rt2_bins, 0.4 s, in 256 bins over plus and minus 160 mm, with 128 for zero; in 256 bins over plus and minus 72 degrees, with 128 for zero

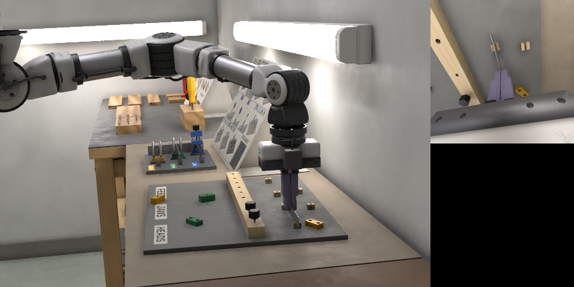R 793 -206 38, 0 0 -100, 100 -6 0, 0. Base. Camera 511 -1314 404, 12 97 -21, 99 -14 -5

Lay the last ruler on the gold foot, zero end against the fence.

0 116 156 142 128 128 128 255 128 128 128
